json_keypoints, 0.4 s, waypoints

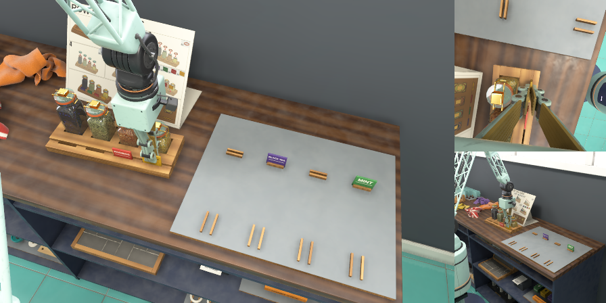R 563 -10 889, 0 1 -100, -100 -5 0, 3. Base. Camera 50 -351 1656, 60 15 -78, 29 -96 4
{"arm": {"points": [563.7, -11.1, 1009.3, 575.0, -9.2, 889.3, 551.7, -10.4, 889.4]}, "base": [0.0, 0.0, 0.000]}

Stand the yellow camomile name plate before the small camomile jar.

{"arm": {"points": [563.3, -9.1, 1003.7, 573.3, -8.0, 883.7, 553.3, -9.1, 883.7]}, "base": [0.0, 0.1, 0.000]}
